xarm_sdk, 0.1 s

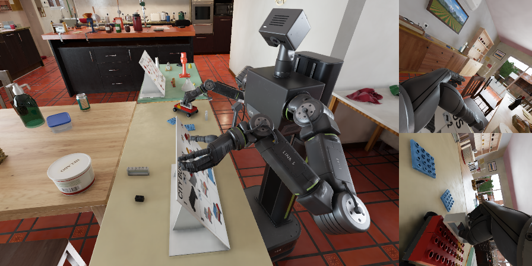R 300 -550 841, 35 -47 -81, 92 35 20, 0, tips 11 32 103, 19 39 104, 6 43 104, -9 36 47, -18 35 43. L 515 233 1096, 81 -55 -23, -56 -83 1, 81, tips 13 10 103, 18 -89 104, 3 -89 105, -11 -90 102, -24 -88 86. Base. Camera 627 644 1425, -28 -79 -55, -94 34 -1
right.set_servo_cartesian([300.0, -550.2, 840.7, 166.4, 33.8, 103.0])
right.set_gripper_position(0)
right.move_thumb(11.5, 31.8, 103.3)
right.move_index(19.3, 39.1, 104.4)
right.move_middle(5.8, 42.5, 104.4)
right.move_ring(-8.7, 36.3, 46.8)
right.move_little(-18.4, 35.3, 42.7)
left.set_servo_cartesian([515.1, 232.5, 1095.6, 178.7, -76.7, -32.8])
left.set_gripper_position(850)
left.move_thumb(12.6, 10.3, 103.3)
left.move_index(17.7, -89.0, 104.3)
left.move_middle(3.3, -89.5, 105.3)
left.move_ring(-10.6, -90.1, 102.1)
left.move_little(-23.7, -87.9, 85.8)
base.move(0.0, 0.0, 0.0)

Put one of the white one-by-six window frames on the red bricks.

right.set_servo_cartesian([299.5, -550.0, 838.1, 166.5, 33.8, 103.5])
right.move_thumb(17.6, 60.5, 87.8)
right.move_index(15.3, 27.0, 98.2)
right.move_middle(4.1, 32.3, 98.5)
right.move_ring(-9.0, 35.8, 46.5)
right.move_little(-17.9, 34.8, 43.1)
